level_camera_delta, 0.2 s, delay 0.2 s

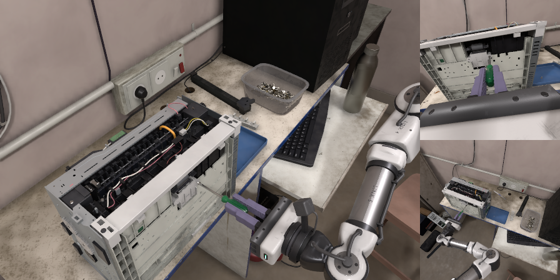R 43 572 402, -77 7 63, 62 -7 78, 15. Camera 1521, -1 70 71, 100 1 0

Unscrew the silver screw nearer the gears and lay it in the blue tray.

R509499499453504538485
